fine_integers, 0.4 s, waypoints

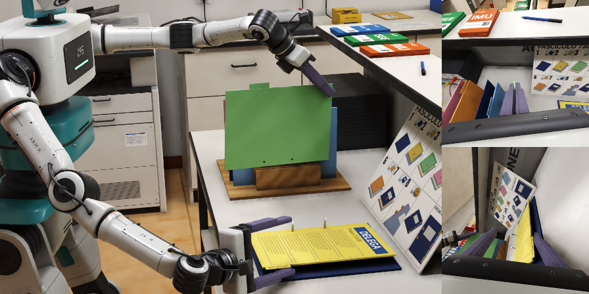R 664 -306 79, 65 75 -13, 6 -22 -97, 101. L 750 173 292, 61 30 -73, 45 -89 1, 4. Base. Camera 745 -1694 786, -14 93 -33, 99 14 -4
66360,-30579,7931,-16826,4514,-6696,10099,75007,17347,29190,-27035,-6478,-10660,360,0,0,0

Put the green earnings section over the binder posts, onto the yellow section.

65546,-32468,10765,-17224,5204,-6768,6087,73297,14696,27746,-26744,-7310,-9481,0,-9,6,3
